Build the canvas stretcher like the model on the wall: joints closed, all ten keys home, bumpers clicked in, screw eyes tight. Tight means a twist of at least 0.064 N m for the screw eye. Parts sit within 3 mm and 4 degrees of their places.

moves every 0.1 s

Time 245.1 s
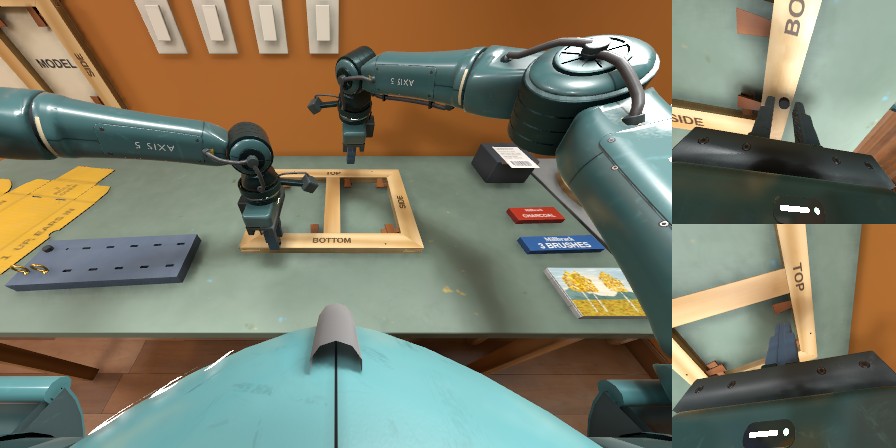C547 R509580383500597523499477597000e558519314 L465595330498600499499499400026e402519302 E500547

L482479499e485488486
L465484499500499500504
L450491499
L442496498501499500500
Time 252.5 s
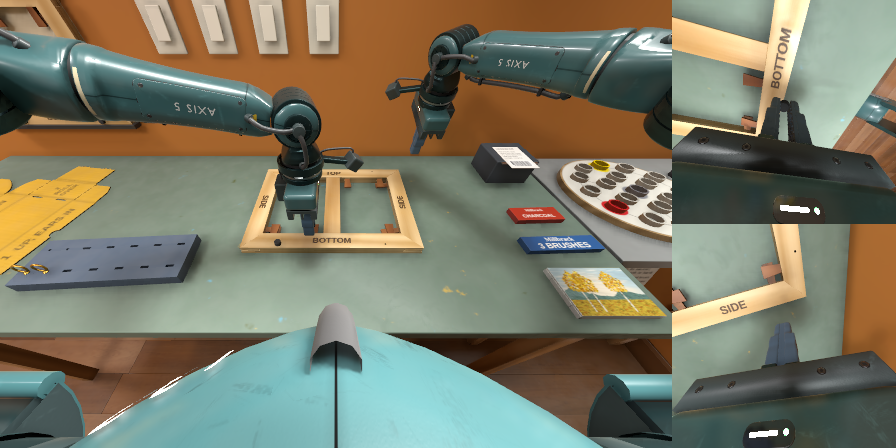C547 R549573383500597523499477597000e588515306 L488584329499600500501500400012e419511308 E500547

L565501502
L565501502
L563503502500501500500e560506504
L557506501
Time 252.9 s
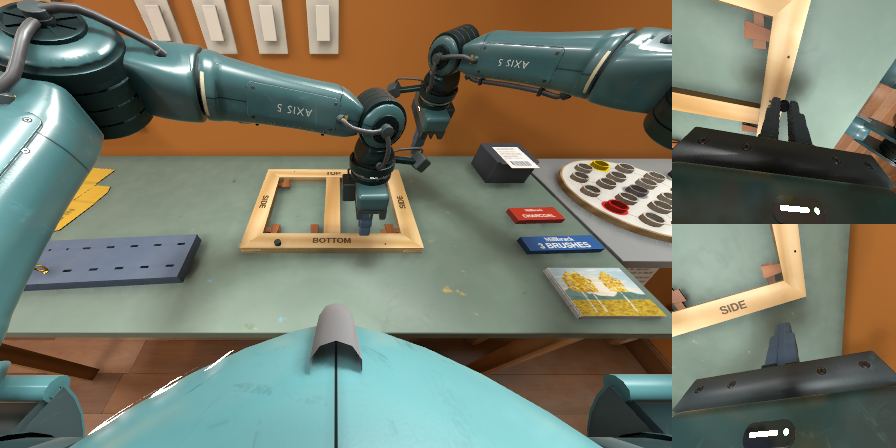C547 R549573383500597523499477597000e588515306 L515584330499600500500500400012e445514312 E500547

L538513501
L518519501
L505514502
hold
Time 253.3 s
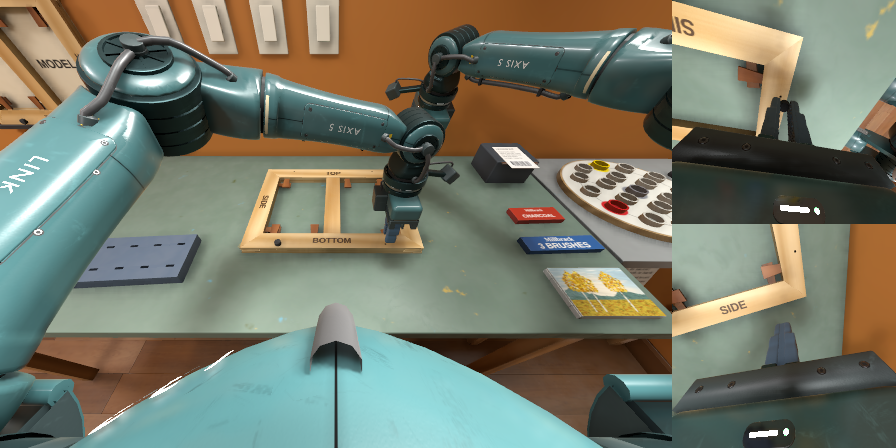C547 R549573383500597523499477597000e588515306 L526590330499600500500500400012e456519312 E500547

hold
hold
L499501501
hold
hold
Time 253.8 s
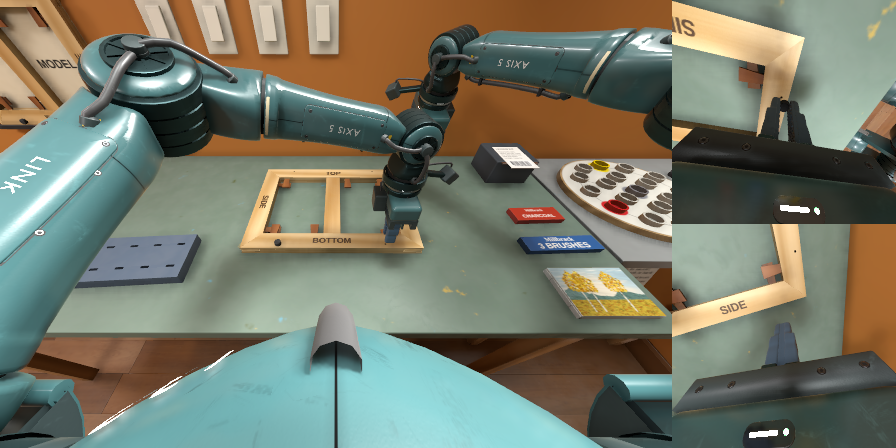C547 R549573383500597523499477597000e588515306 L526591330499600500500500400012e456519312 E500547

hold
L499504501
L499508501
L499511502
L499511502
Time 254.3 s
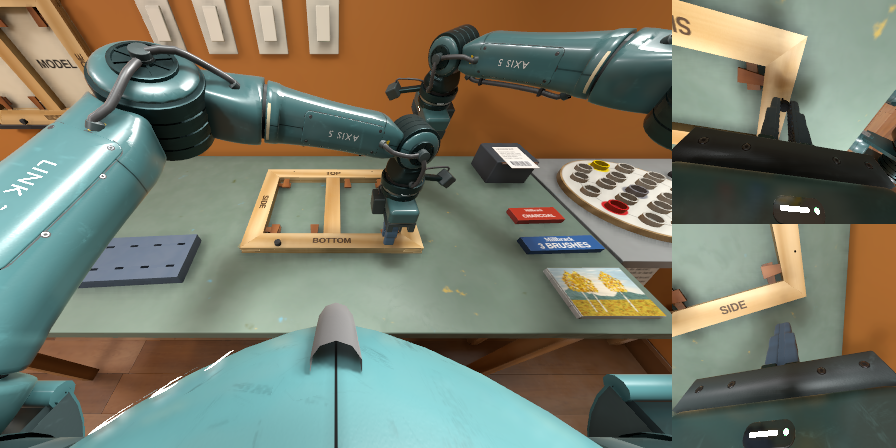C547 R549573383500597523499477597000e588515306 L526593331499600500500500400012e456520313 E500547

L499510502
L499508501
L500508500
L500509500
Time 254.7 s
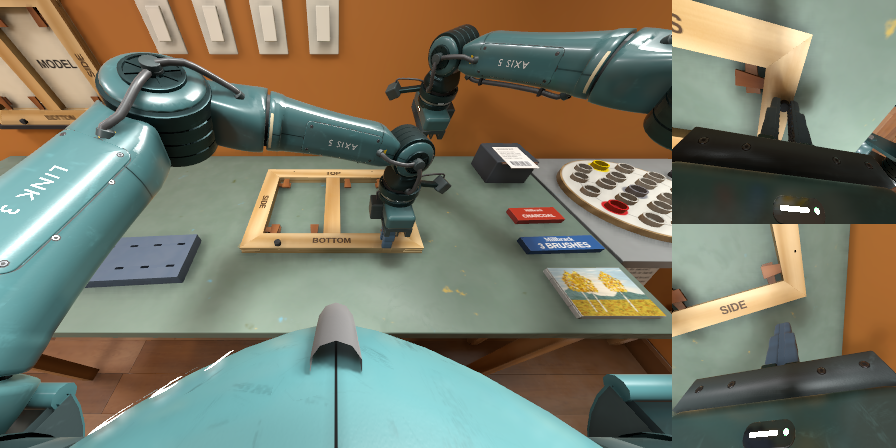C547 R549573383500597523499477597000e588515306 L525597331499600500500500400012e456522313 E500547

L500511500
L500515500
hold
hold
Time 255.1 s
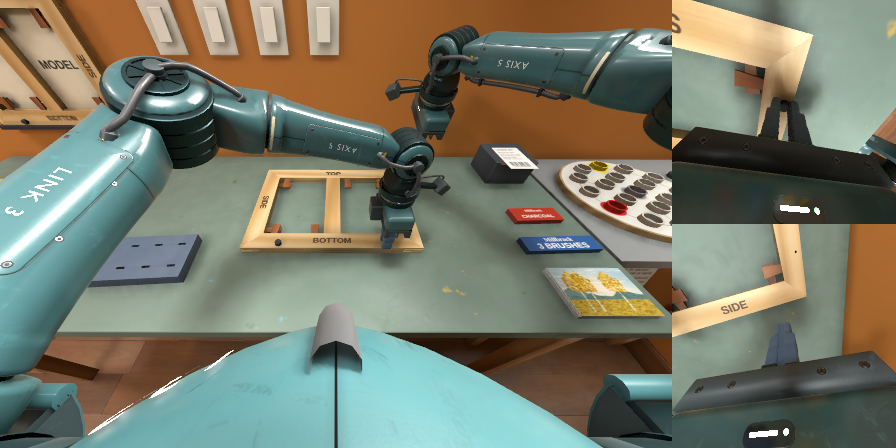C547 R549573383500597524499476597000e588515307 L526597332500600501500501400012e457523314 E500547

hold
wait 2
L500507500
L500501500500500500500
L500500500
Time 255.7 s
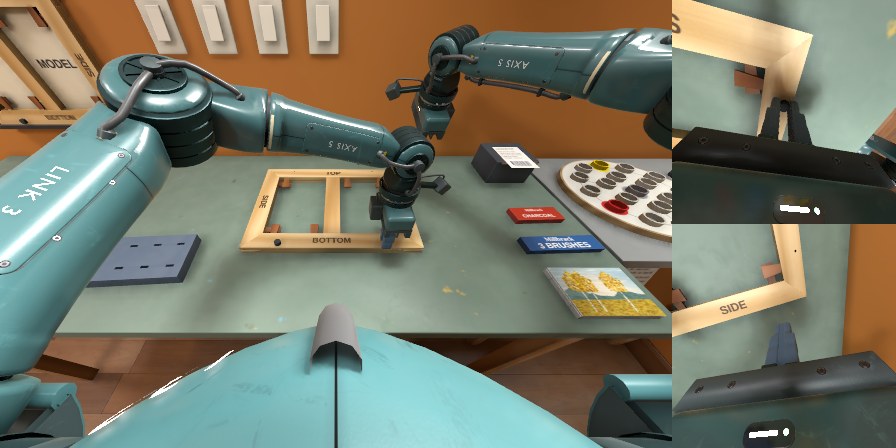C547 R549573383500597523499477597000e588515306 L525597331499600500500500400012e456522313 E500547

L500500500500500499514
hold
hold
hold
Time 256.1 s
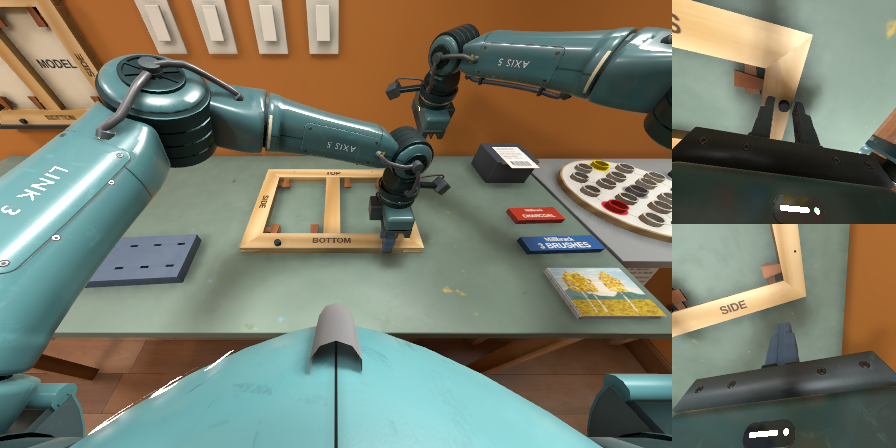C547 R549573383500597523499477597000e588515306 L525597331500600500500500400026e456522313 E500547

L500498500
L499489500
L497480500
R500500500 L483477499
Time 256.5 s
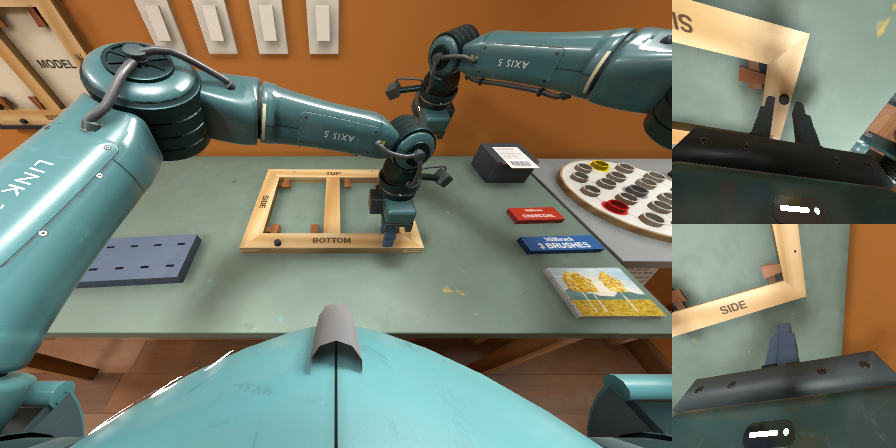C547 R549573383500597523499477597000e588515306 L525593331500600500500500400026e455520313 E500547

R498500499500500500520 L466479497500500500494
R489501492499500500500 L450484495500499500500
R478502483 L442488494e445483494
R467503475498499500500 L437491493
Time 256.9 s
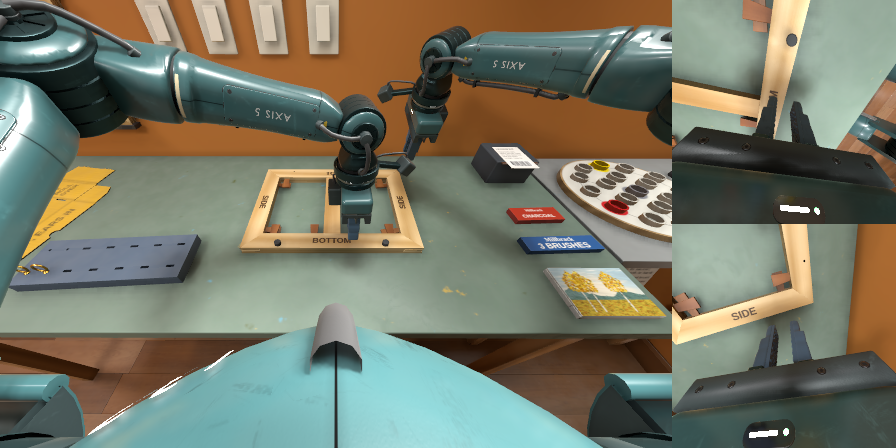C547 R544574380500597522499478597018e587514306 L507586329501600501501501400020e436513312 E500547

R460504469497499500500e490490501 L436491493500499501500
R453505464496499500500e485489502 L435492493
R450505461496499500500 L434491493499499501500
R449505459495499500500 L434491493499499501500
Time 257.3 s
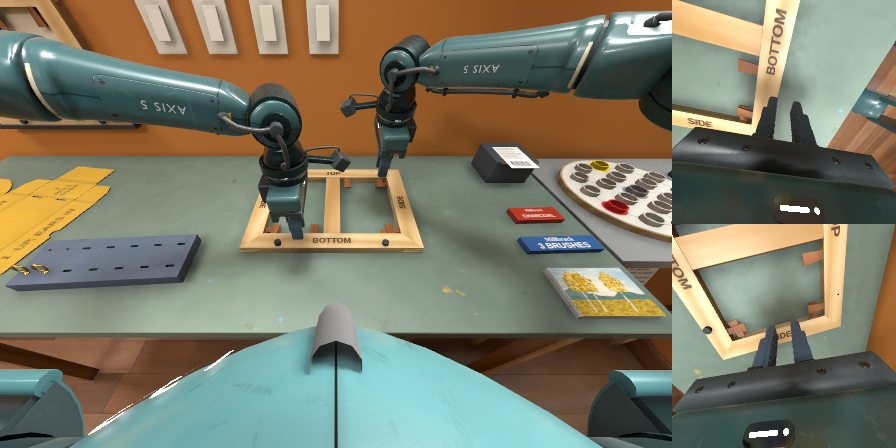C547 R523576363500599517498483599020e582510306 L477581325501600501502501400020e411510304 E500547

R448505459495499500500 L435491494e443501465
R448506459496499500500 L435491493500499501500e446503460
R448506459496499500500 L434491493e451507457
R448505459496499501500 L434491493500499501500
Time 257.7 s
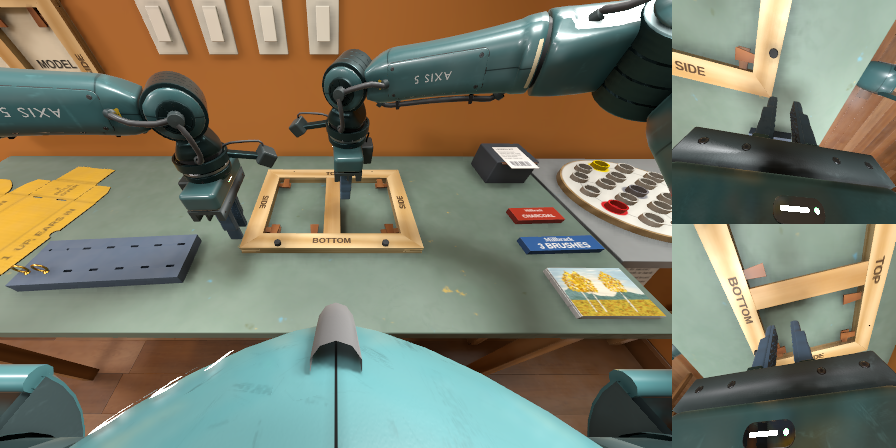C547 R504578348500599512496488599020e570508309 L453578322501600501503501400020e388512287 E500547

R448505460496499500500 L434491494500499501500
R449506460495499500500 L434491494
R449506460495499500500 L435491493499499501500
R452505462496499501500e459500498 L439491494
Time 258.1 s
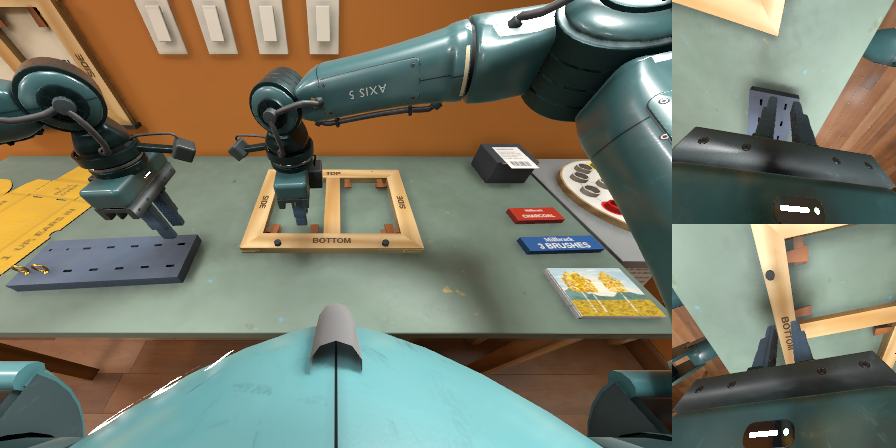C547 R480580329500600504495496600020e554509310 L423574318501600500504500400020e372521267 E500547

R456504466497499501500 L444492494500499501500
R464503472497499500500 L453493495
R472503478 L463494496500499501500
R485502488 L478496499
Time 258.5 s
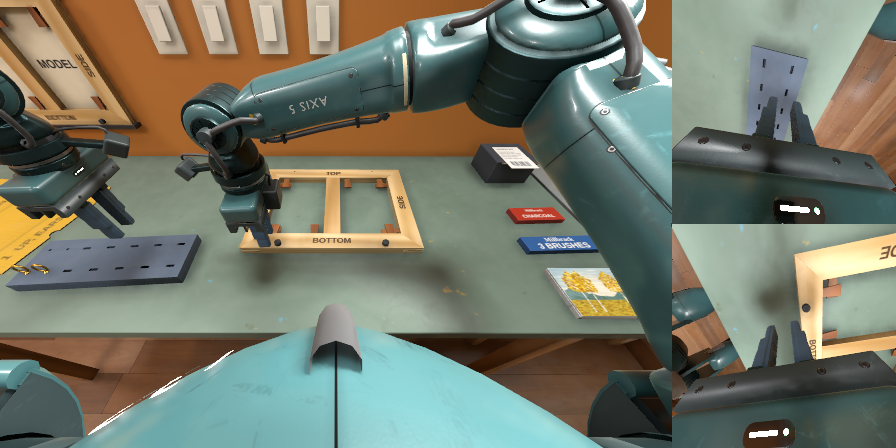C547 R466581318500600501494499600020e540509308 L406571316501600501505500400020e367528254 E500547

R495501496
L499500501
hold
hold
hold
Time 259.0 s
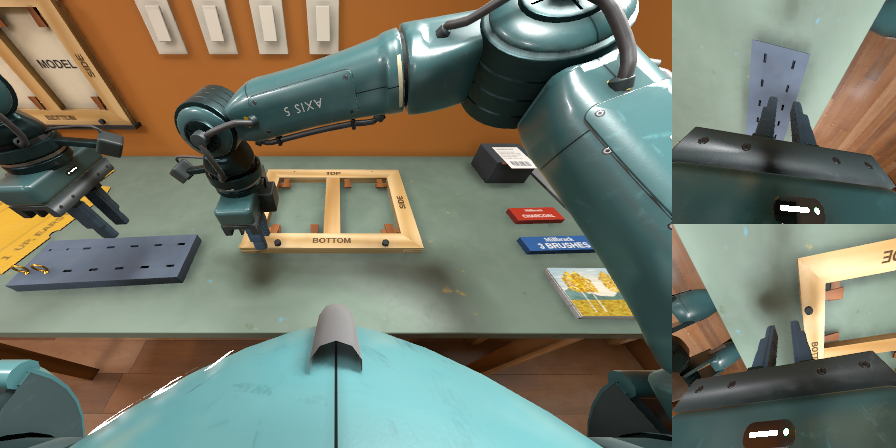C547 R465582318500600501494499600020e538509308 L405571316500600500505500400020e367529253 E500547

hold
hold
hold
R500500501
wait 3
B500501500
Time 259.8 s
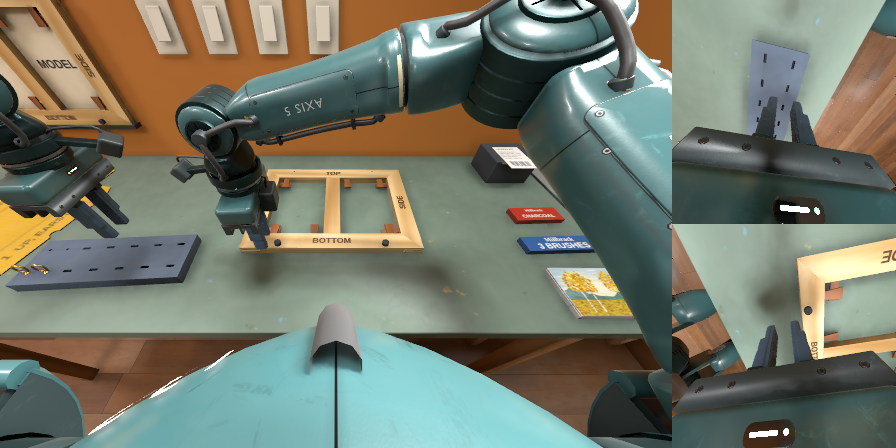C547 R465582318500600501494499600020e539509308 L405571316500600500506500400020e367529253 E500547

B500503500
B500506500
B500509500
B499512500
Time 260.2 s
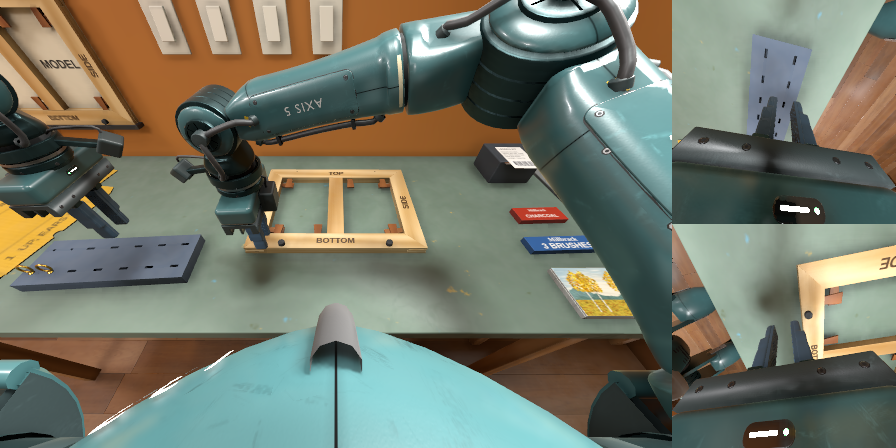C547 R465582318500600501494499600020e539509308 L405571316500600500506500400020e367529253 E500547

B499515500
B499519500
B499522500
R500500500499500500500 B499524500
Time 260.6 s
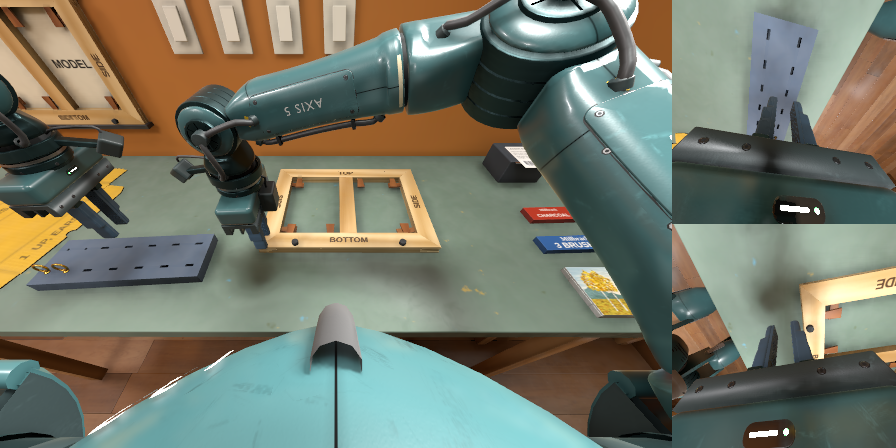C547 R465582318500600501494499600020e540509308 L405571316500600500506500400020e368529253 E500547

B498526500
B498528500
B498531500
B498533500
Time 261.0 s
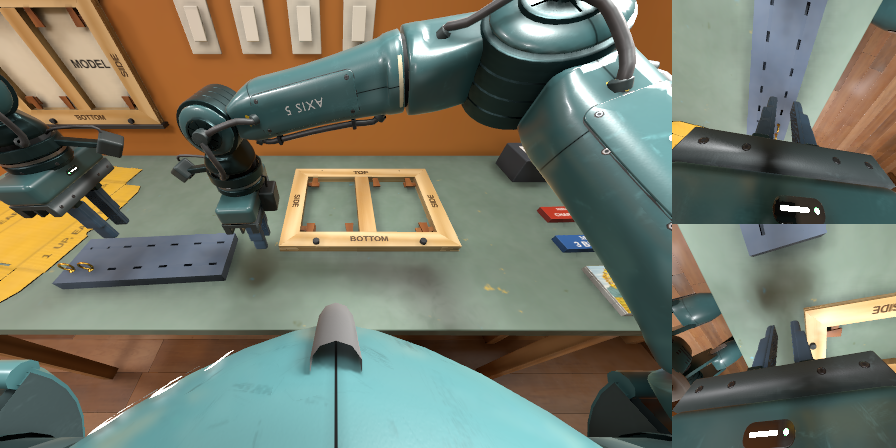C547 R466581318500600500494500600020e540510309 L405571316500600500506500400020e368529253 E500547

B498535500
B498536500
B498538500
B498539500
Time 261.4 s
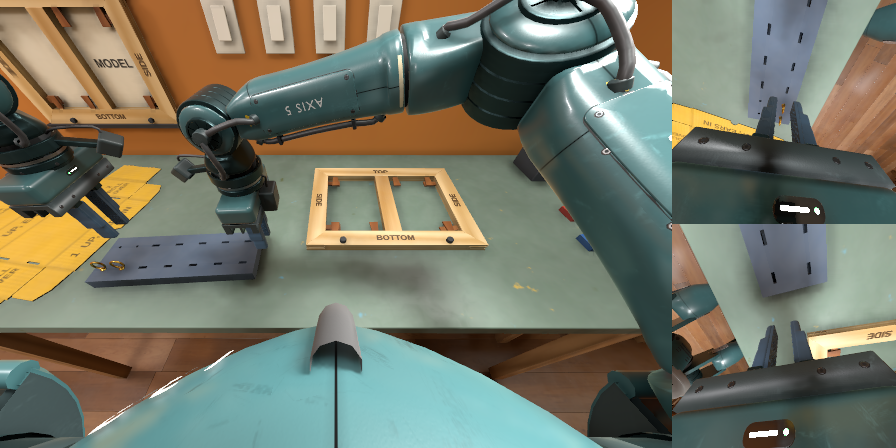C547 R466582318500600500494500600020e539510308 L405571316500600500506500400020e367529253 E500547

B498540500
B497540500
B497541499
B497541499
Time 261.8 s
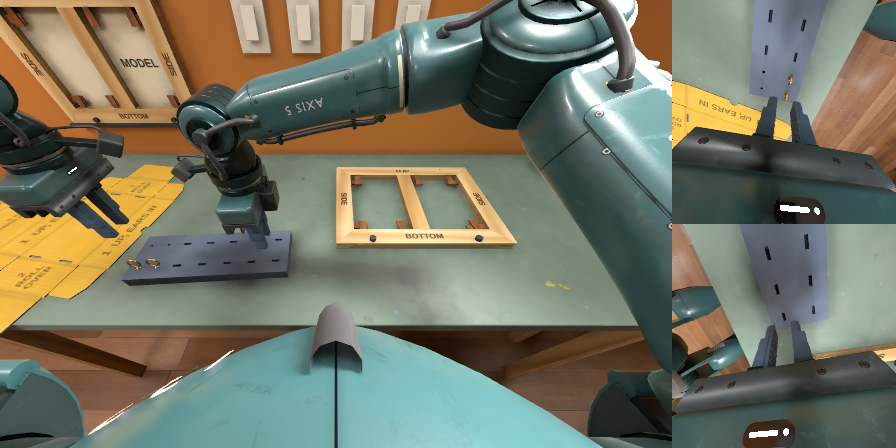C547 R466581318500600500494500600020e541510309 L405571316500600500506500400020e369529254 E500547

B498541500
B498541500
B498540500
B497539500
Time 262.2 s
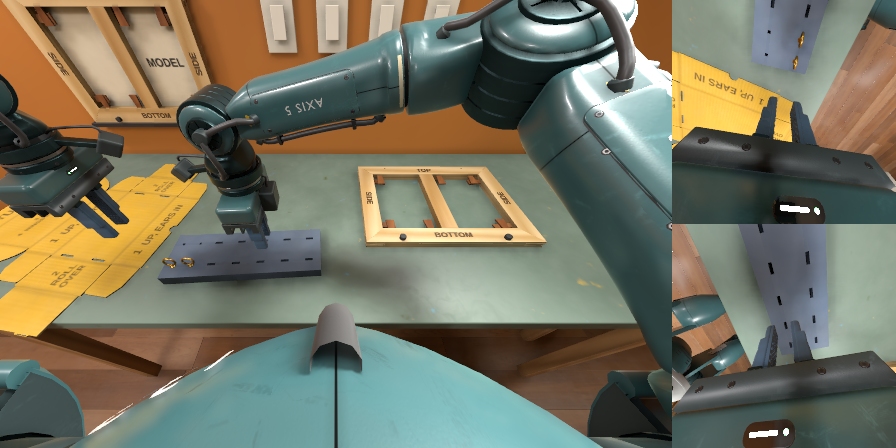C547 R466582318500600500494500600020e541510308 L405571316500600500506500400020e369529254 E500547

B497538500
B498537500
B498536500
B498534500
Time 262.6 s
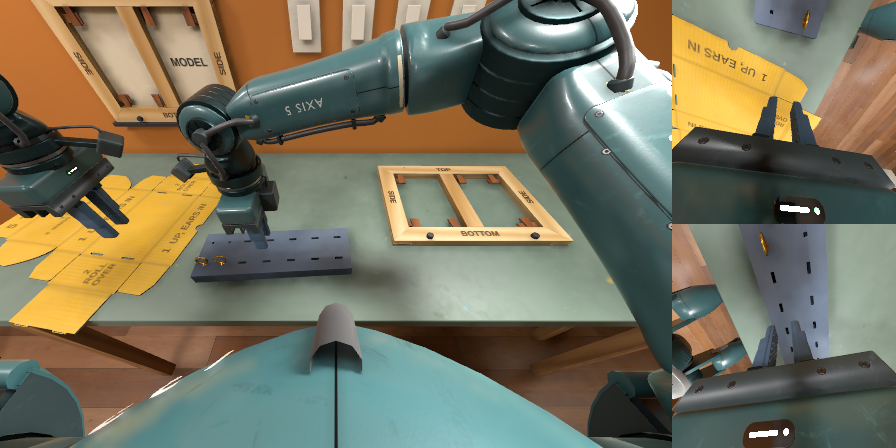C547 R466582318500600500494500600020e541510308 L405571316500600500506500400020e368529253 E500547

B498532500
B499529500
B499527500
B498525500
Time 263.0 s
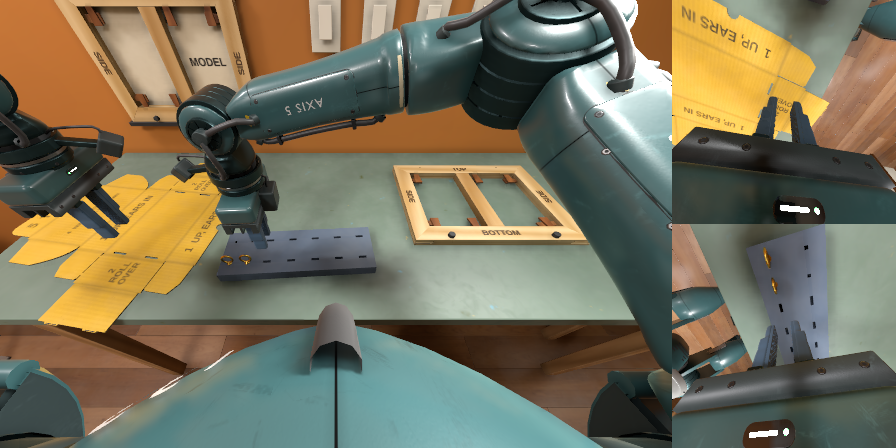C547 R466582318500600500494500600020e539510308 L405571316500600500506500400020e367529253 E500547

B498522500
B499519500
B499516500
B499514500
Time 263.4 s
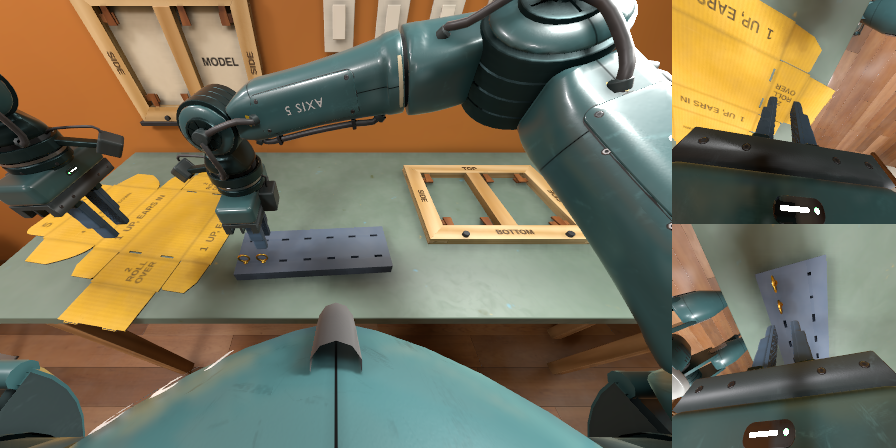C547 R466582318500600500494500600020e539510308 L405571316500600500506500400020e367529253 E500547

B499510500
B500507500
B500504500
hold
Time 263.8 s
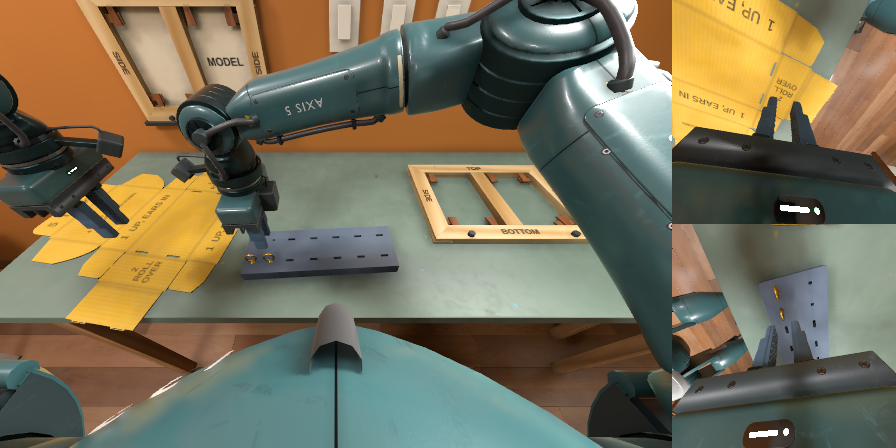C547 R466582318500600500494500600020e539510308 L405571316500600500506500400020e367529253 E500547

hold
hold
hold
hold
R500505500 L500505500
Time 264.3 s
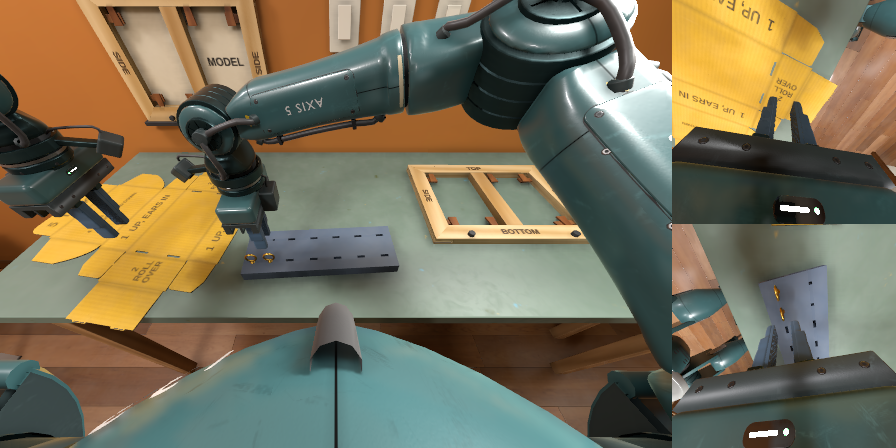C547 R466582318500600500494500600020e539510308 L405571316500600500506500400020e367529253 E500547

R501510500 L501510500
R501513500 L501513500
R501512499 L501512499
R501507499 L501507499
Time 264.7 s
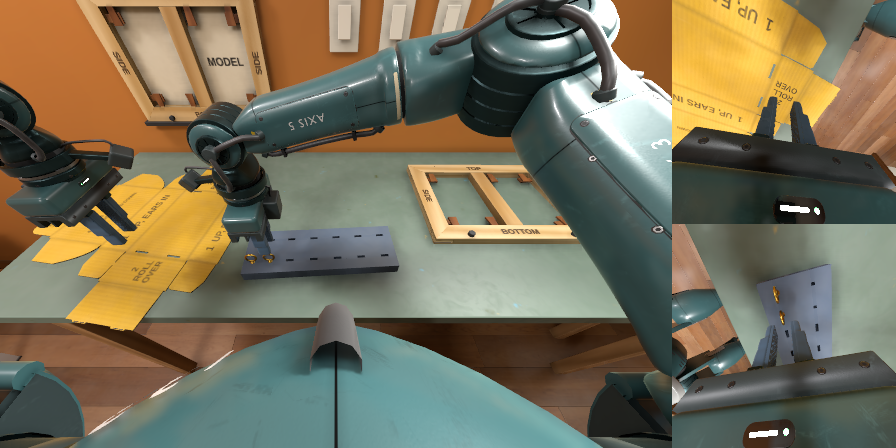C547 R466587317500600500494500600020e539512309 L405576316500600500506500400020e366530253 E500547

hold
L500500500
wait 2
R499507500499501500493
R497514499
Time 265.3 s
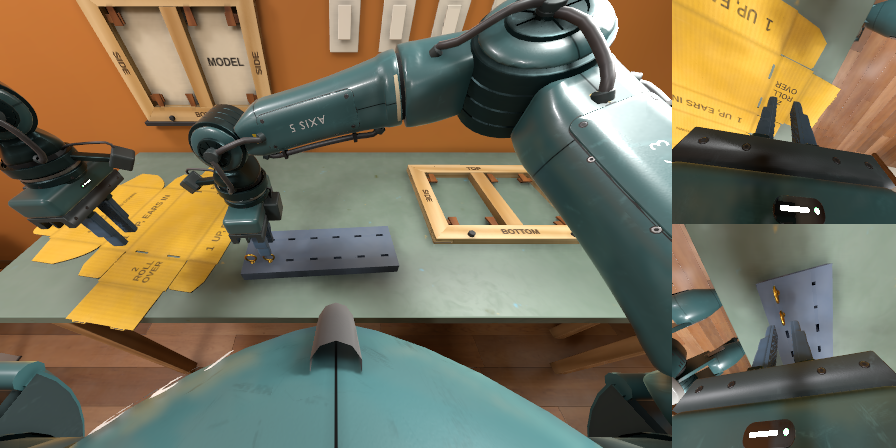C547 R466587318500600500494500600020e538512309 L405576316500600500506500400020e366530253 E500547

R497518499498501500500
R498516499
R499514500
R500512500
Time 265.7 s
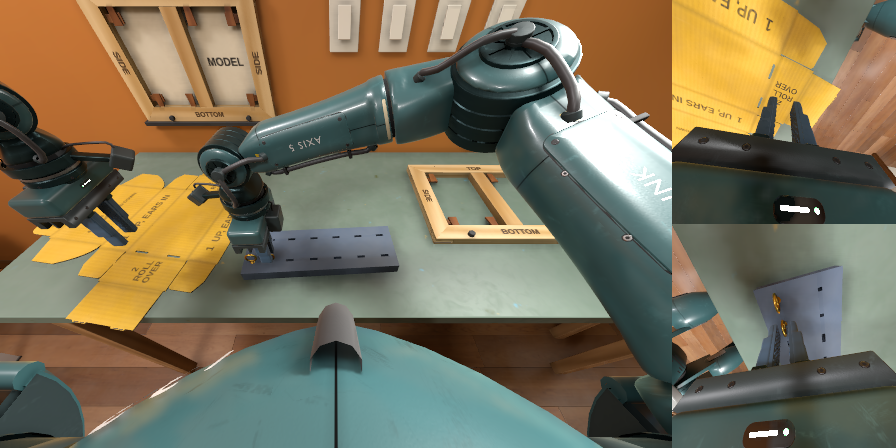C547 R465594317500600498495502600013e537517310 L405576316500600500506500400020e366530253 E500547

R500507500
hold
R500500500
R500500500500500500487
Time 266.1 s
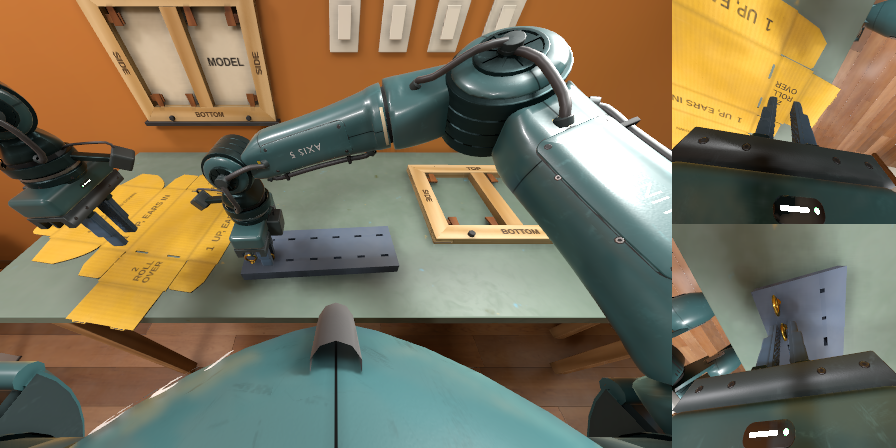C547 R465596317500600498495502600013e537517310 L405576316500600500506500400020e366530253 E500547

hold
hold
hold
hold
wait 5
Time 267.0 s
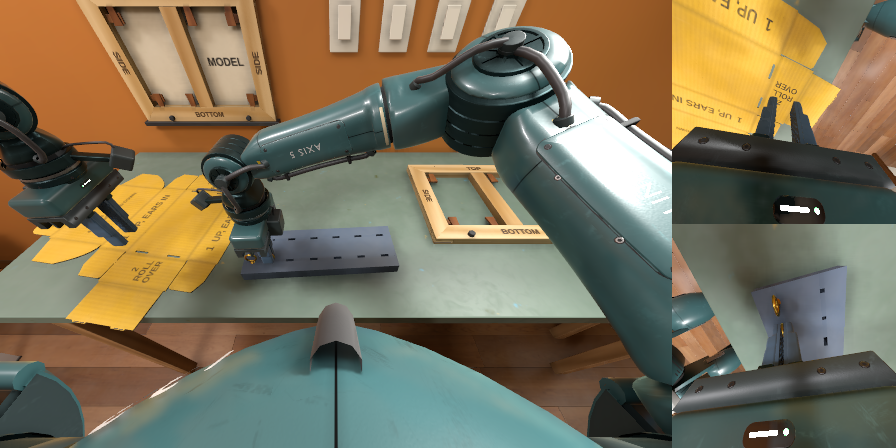C547 R465596317500600498495502600003e537517310 L405576316500600500506500400020e366530253 E500547

R500490499
R502480499 L502501500
R513475500 L512502500
R527476500 L526505500
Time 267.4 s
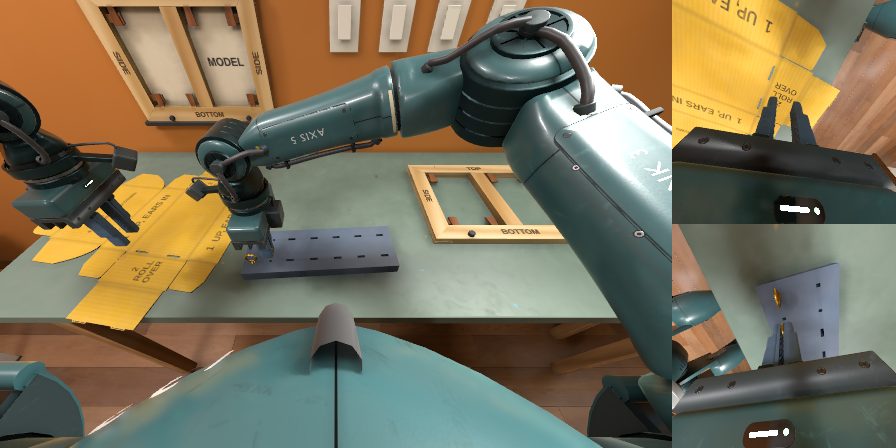C547 R467590317500600498495502600003e540514310 L407577316500600500506500400020e367529254 E500547

R542479500 L543508500
R553484500 L556511499
R558486500e556484495 L564512499e520479544
R560487500e557486491 L567512499499500499500e526477549
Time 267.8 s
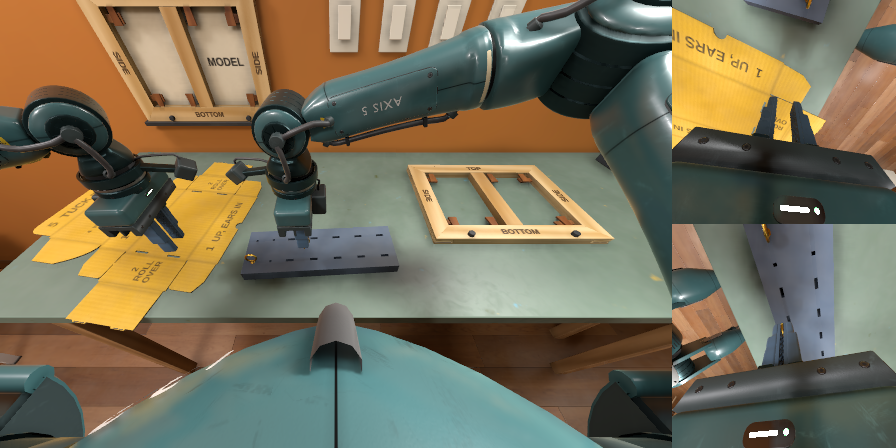C547 R487582317499600498495501600003e560507309 L428581316499600500505500400020e372523268 E500547

R560486500e557489487 L566512499e532480550
R560487500 L562512499e535486548
R558487500 L550509499e532491538
R554488500 L536506499e524494526
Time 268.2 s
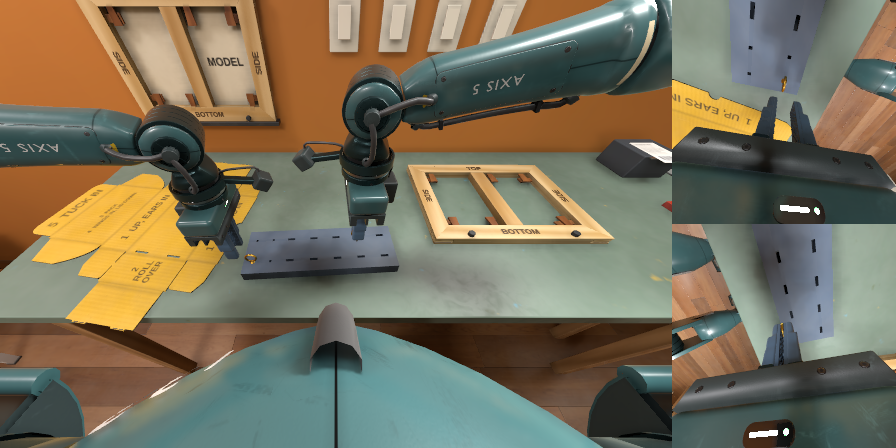C547 R512576317499600498495502600003e584504303 L453585316499600500505500400020e386516287 E500547

R542490500 L519503500
R529494500
R515497500
hold
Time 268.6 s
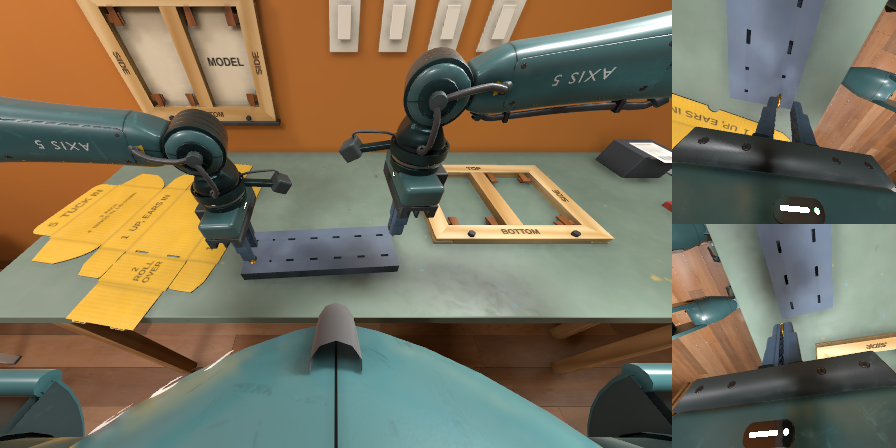C547 R525573317499600498495502600003e596504296 L458586316500600500506500400020e389516291 E500547

hold
hold
hold
L497506502500500500493
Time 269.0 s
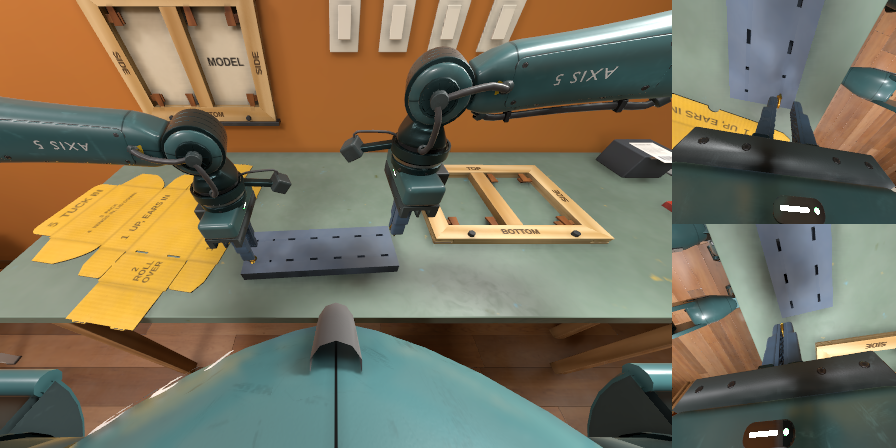C547 R525573317500600498495502600003e596504296 L458586316500600500506500400020e389516291 E500547

L494512503500499501500
L493515503
L495514503
L497513502
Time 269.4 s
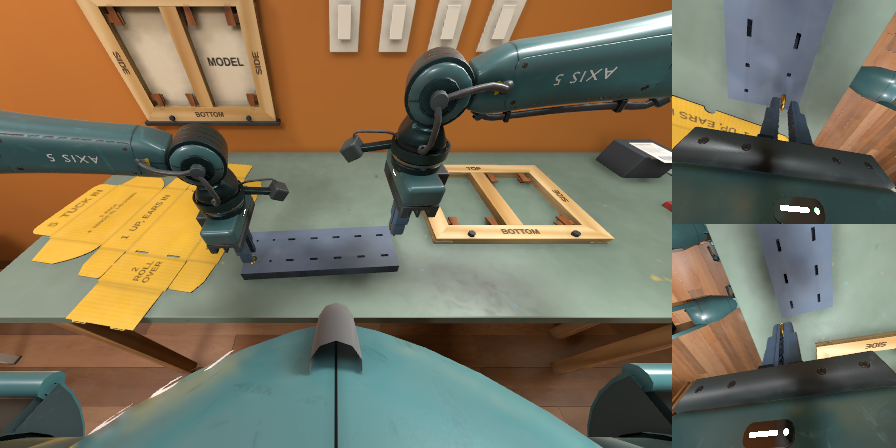C547 R525573317500600498495502600003e596504296 L456591317499600500507500400013e389519291 E500547

L499512501
L500507500
hold
hold
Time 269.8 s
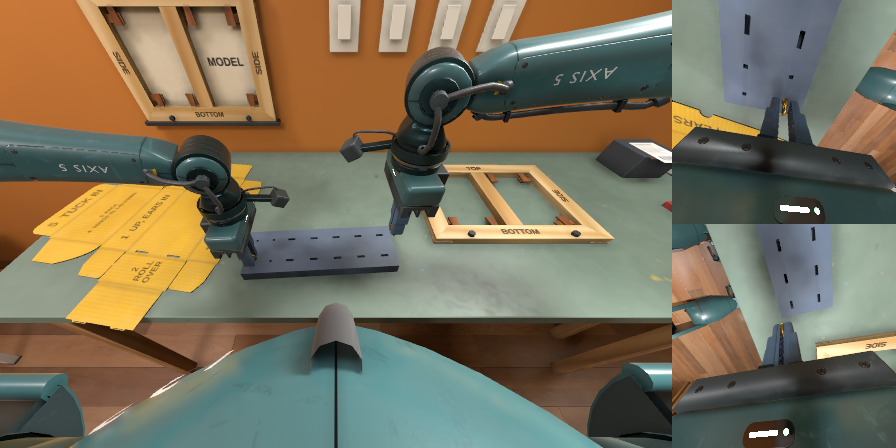C547 R525573317500600498495502600003e596504296 L455595318499600500507500400013e389520292 E500547

L500500500500500500487
hold
hold
hold
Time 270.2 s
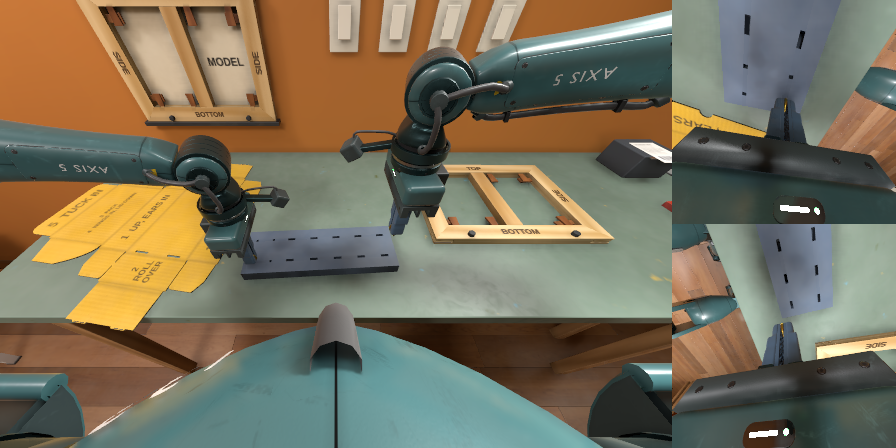C547 R525573317500600498495502600003e596504296 L455595318499600500507500400003e389520292 E500547

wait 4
L500500499
hold
hold
hold
R502502510500498500500 L500489500500499500500
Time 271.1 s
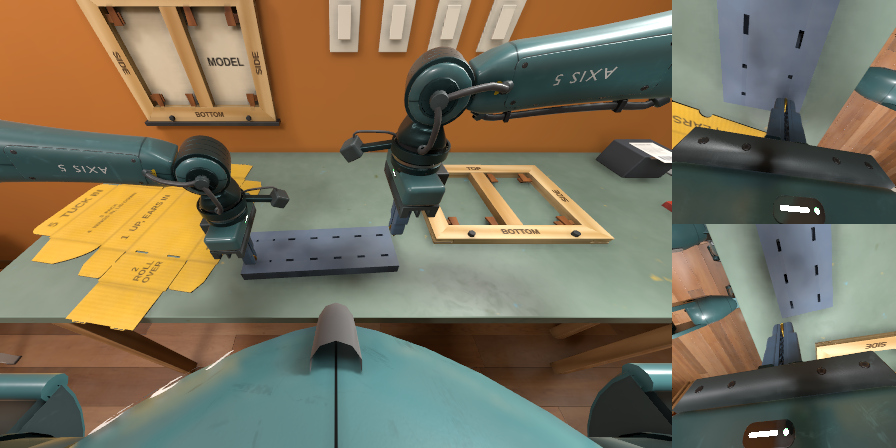C547 R525573317500600498495502600003e596504296 L455595317499600500507500400003e389520292 E500547

R505504522500495500500 L501479502500497500500
R509507537500490500500 L504477509500487500500
R511509549501487500500 L506483517500475500500e510487505
R512511558501485500500 L508490521500467500500
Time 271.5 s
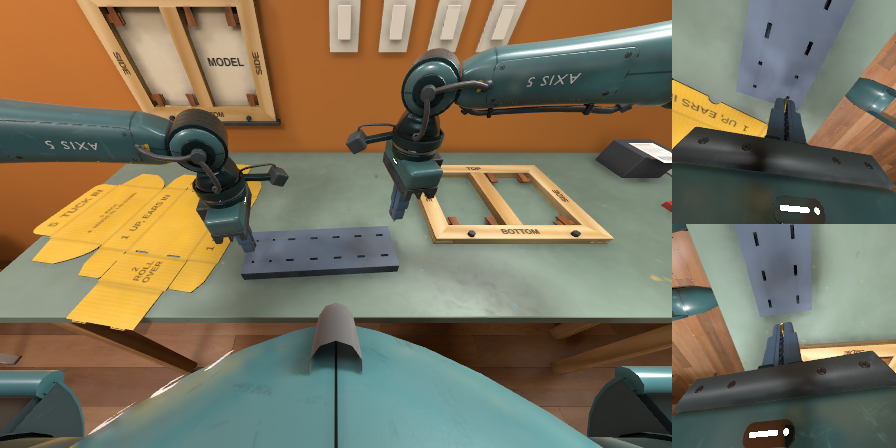C547 R528575328500600498485502599003e595509299 L456587320499600500519500402003e390516292 E500547

R513511561501484499500 L509495523500464500500
R513511561501484499500e482515515 L509499523500463500500
R513511561501484500500e478515516 L509500524500463500500
R513511560501484500500e475517516 L509500524500463500500
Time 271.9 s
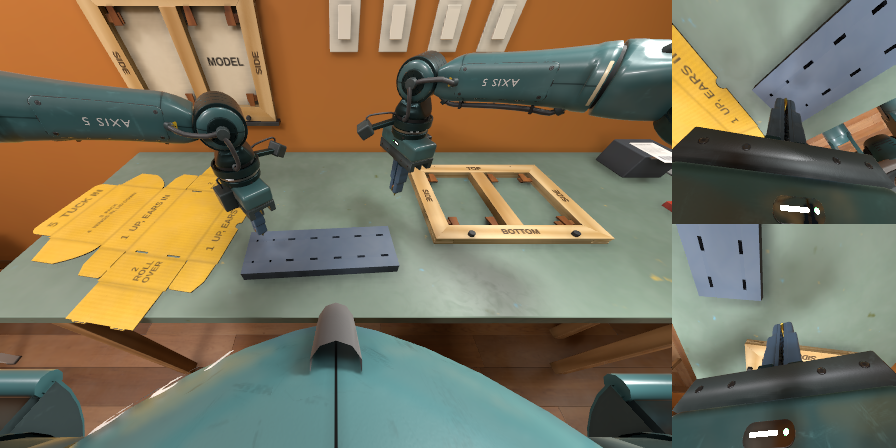C547 R534581356500600498461501592003e588516306 L460585330499600500571500429003e397514297 E500547

R512511556501485500500e472518515 L509499524500462500500
R509508543502489500500 L509499523500462500500
R506505529502492500500 L509499523500463500500
R503502515 L509499523500463500500
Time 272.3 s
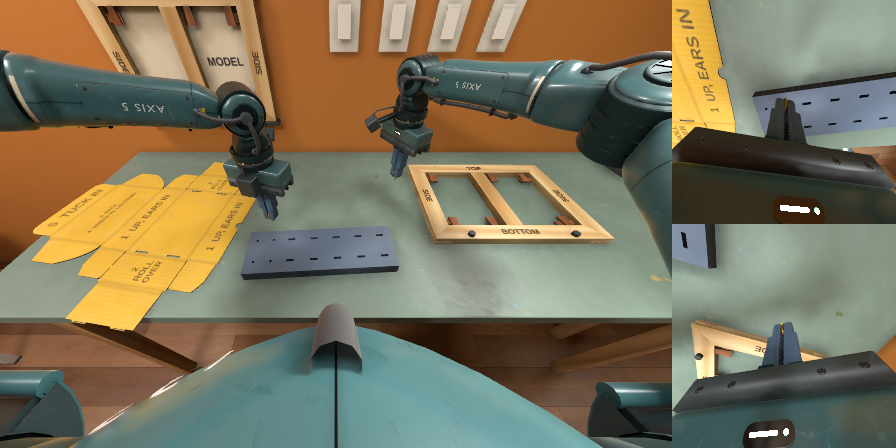C547 R538584375500600500446500584003e578522311 L464585340499600499597500476003e404513301 E500547

R501501506 L508499524500463500500
R500499501500500500500 L508499523500463500500e518496508
L509499523500463500500e520496508
L510498524500463500500e520497508
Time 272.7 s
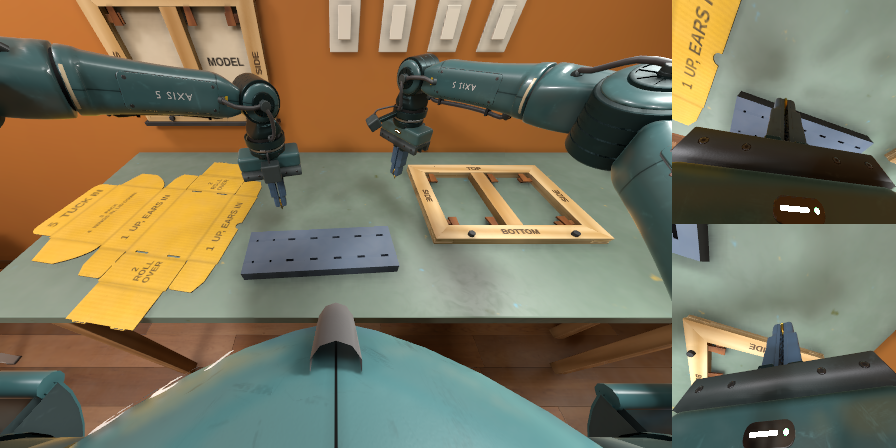C547 R538585376500600500445500583003e577523312 L467584350500600499596500529003e411512305 E500547

L509499524500463500500
L509499524501463500500
L509500523501463500500
L509499524500463500500
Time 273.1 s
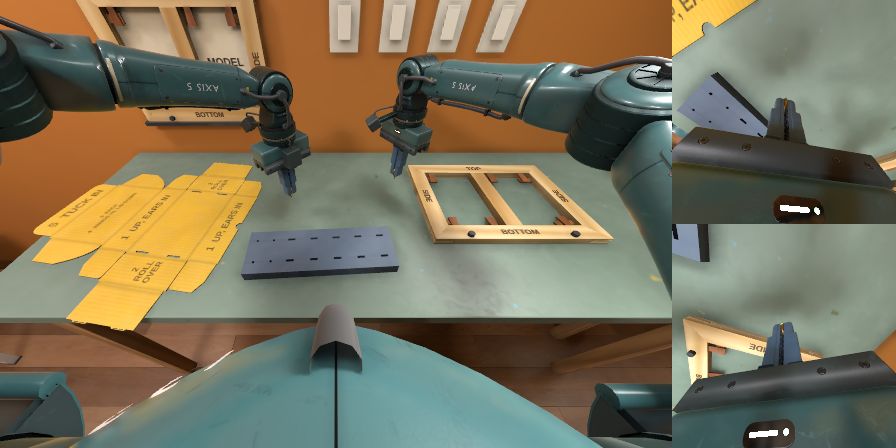C547 R538585376500600500445500583003e577523312 L471584359500600500572500570003e420513309 E500547

L508499523500463500500
L508499523500463500500
L509499523500463500500
L508499521500467500500
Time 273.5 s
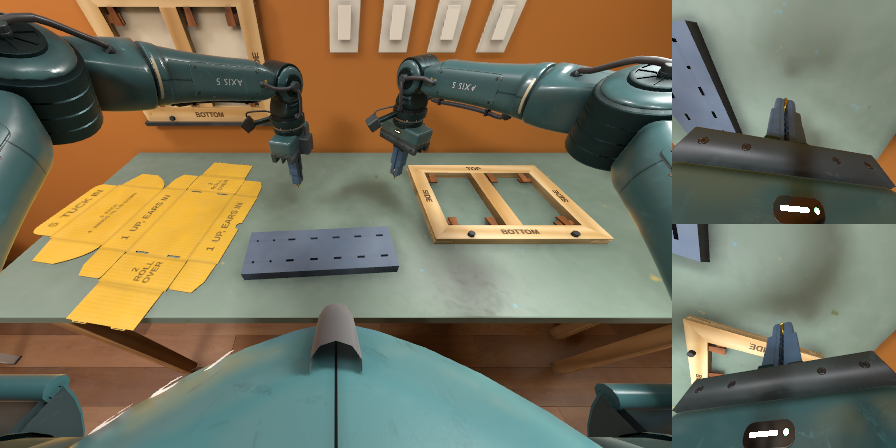C547 R538585376500600500445500583003e577523312 L475583370501600500519500598003e430515312 E500547

L507500518500472500500
L505500515500475500500
L505499513500479500500
L503500508500488500500
